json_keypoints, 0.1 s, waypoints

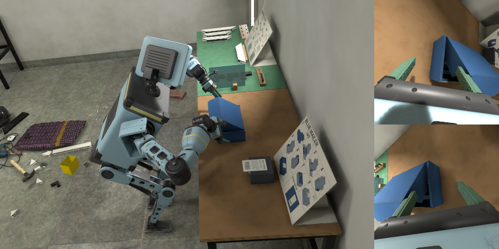R 522 -165 116, 56 38 -74, 7 -91 -41, 99. L 523 167 118, 56 -40 -73, -10 -90 42, 99. Base. Camera 435 -1563 1326, -6 78 -63, 99 -2 -12
{"right": {"points": [454.9, -210.5, 204.8, 517.7, -111.1, 140.7, 526.5, -219.1, 92.0]}, "left": {"points": [456.5, 214.4, 205.1, 517.5, 113.2, 142.3, 529.0, 220.6, 92.8]}, "base": [0.0, 0.0, 0.000]}

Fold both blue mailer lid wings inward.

{"right": {"points": [464.1, -225.8, 219.0, 526.9, -125.7, 155.4, 536.6, -234.8, 106.4]}, "left": {"points": [465.2, 229.0, 219.7, 525.3, 127.0, 156.8, 537.9, 235.3, 107.2]}, "base": [0.0, 0.2, 0.000]}
